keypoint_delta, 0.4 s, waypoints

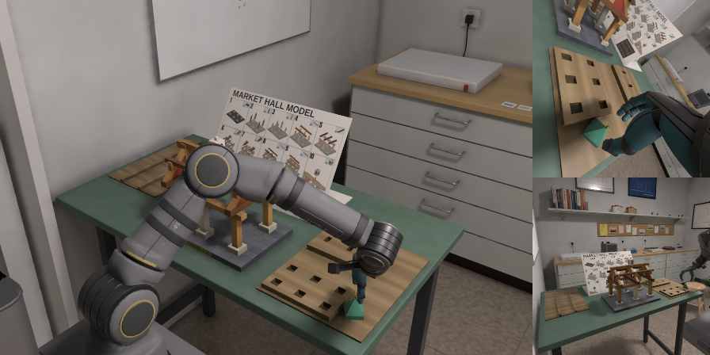R 188 728 859, 0 100 0, 7 0 100, 44, tips 13 11 105, 18 68 105, 3 68 106. Base. Camera 803, 0 48 88, 100 0 0

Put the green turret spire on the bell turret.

R500556502500500496501500505t500499500i500500500m500500500 B500500500
